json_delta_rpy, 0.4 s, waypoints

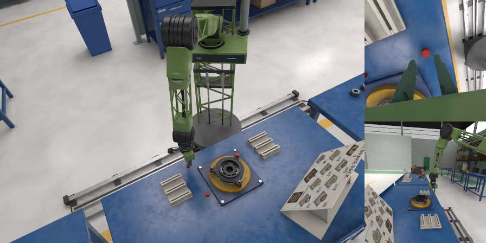R 804 -49 45, -1 0 -100, -85 -53 0, 35. Base. Camera 1537 178 1212, -65 -20 -74, -18 98 -10

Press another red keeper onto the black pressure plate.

{"arm": {"position": {"x": 0.5, "y": -4.2, "z": -11.3}, "rotation": {"roll": -0.2, "pitch": -0.2, "yaw": 0.0}}, "base": {"forward": 0.1, "left": 0.0, "turn_left": 0.0}}
